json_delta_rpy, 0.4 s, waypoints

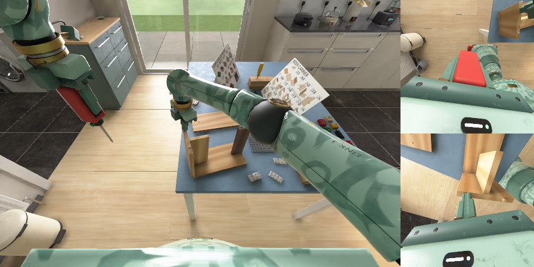R 527 63 247, 1 3 -100, -81 -59 -2, 0. L 398 282 468, 1 2 -100, -24 -97 -2, 42. Base. Head 0 50. Camera 105 0 711, 64 0 -77, 0 -100 0

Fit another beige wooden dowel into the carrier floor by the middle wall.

{"right": {"position": {"x": -1.9, "y": -6.9, "z": 11.2}, "rotation": {"roll": -0.2, "pitch": 0.7, "yaw": -0.2}}, "left": {"position": {"x": 2.9, "y": 0.6, "z": 0.4}, "rotation": {"roll": 0.0, "pitch": 0.1, "yaw": 0.0}, "grip": 0.29}, "base": {"forward": 0.0, "left": 0.1, "turn_left": 0.0}}
